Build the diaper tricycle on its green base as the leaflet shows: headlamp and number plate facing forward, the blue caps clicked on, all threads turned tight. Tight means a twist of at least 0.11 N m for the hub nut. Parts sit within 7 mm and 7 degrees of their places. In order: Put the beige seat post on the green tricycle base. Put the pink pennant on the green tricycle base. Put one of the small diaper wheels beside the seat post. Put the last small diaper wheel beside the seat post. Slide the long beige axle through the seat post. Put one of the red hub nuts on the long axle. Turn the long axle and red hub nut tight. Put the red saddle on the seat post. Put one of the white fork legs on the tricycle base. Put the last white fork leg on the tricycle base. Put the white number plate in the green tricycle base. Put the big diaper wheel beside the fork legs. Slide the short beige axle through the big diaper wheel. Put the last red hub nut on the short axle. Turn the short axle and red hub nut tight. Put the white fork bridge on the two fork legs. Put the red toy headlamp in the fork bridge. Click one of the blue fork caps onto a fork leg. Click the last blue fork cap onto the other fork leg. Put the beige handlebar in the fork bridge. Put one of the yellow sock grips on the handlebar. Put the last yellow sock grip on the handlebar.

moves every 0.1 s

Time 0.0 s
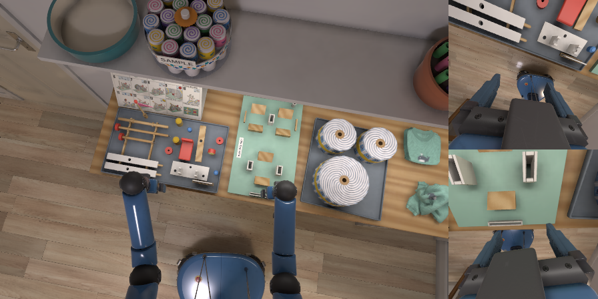C578 R557807267500600500600500498094e553753187 L429782271500600500600500498094e437748196

L500500500500500500460
R501497499 L499501499501500500460
R502492498501500500500 L498504498502500499460
R507483496503500498500 L497507489504499498500
R514474494506500497500 L496509476507497496460
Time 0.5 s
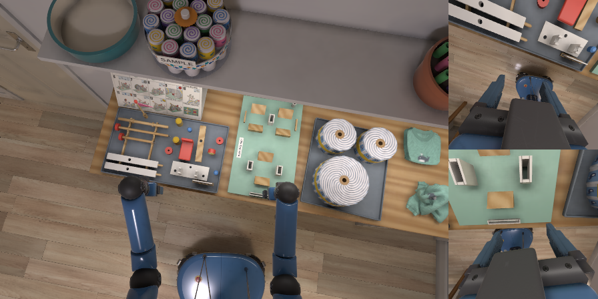C578 R559802266502600503600498498094e553754186 L429784268502600505600498499068e437751192

R522465490510500495500 L494506461511497496461
R531457486515500491500 L493500448513497496500
R537453484518500488500 L493498440514497498500
R540453483520500486500 L492501440515497502500
R543454484521501483500 L492501445513498505500
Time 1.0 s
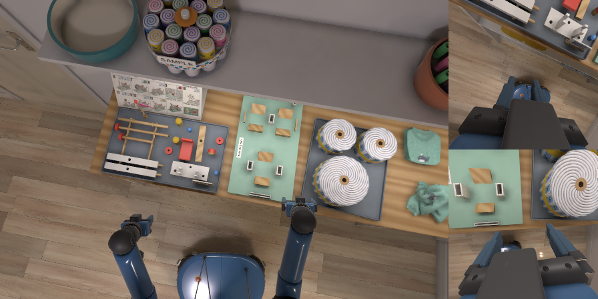C578 R577778258521592534598480494094e555760170 L425785239503595530600496504037e440764157

R545454485522501480500 L491498452511499506500
R546455486521501478500 L492496465508499504500
R547455486521502477500 L494498478504500502500
R545457489519502477500 L496499489502500501500
R540462492516502478500 L498500496
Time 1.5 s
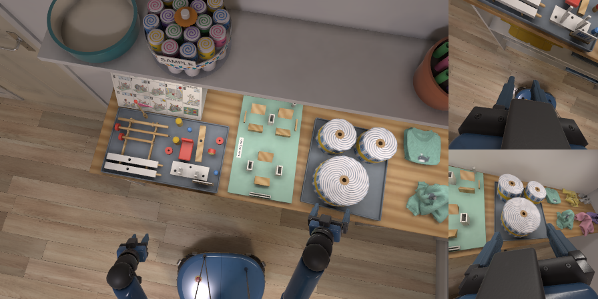C578 R602754251553558562583448478094e554765152 L422784225498591541600500504037e446765134

R532472496512502482500
R524483501508502488500
R515491503505502494500
hold
R501499500500500499500
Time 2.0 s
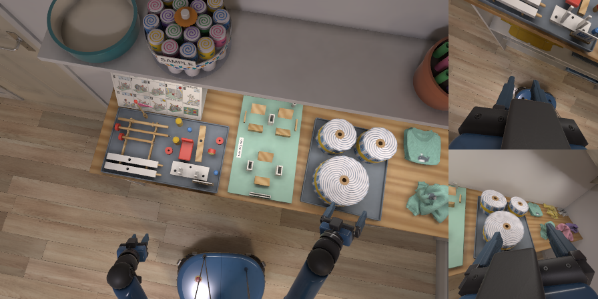C578 R611747251562542566573439470094e553765148 L422784225498591541600501504037e446765133

hold
hold
B501499500
B505498498
B510496497
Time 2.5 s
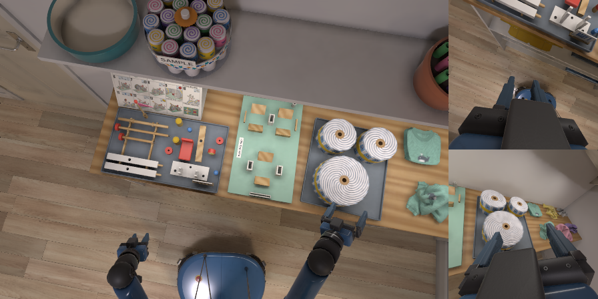C578 R611747251562542566573439470094e554765149 L422784226498591541600500504037e447765134

B515495495
B520493494
B524491492
B528489491
B531488490
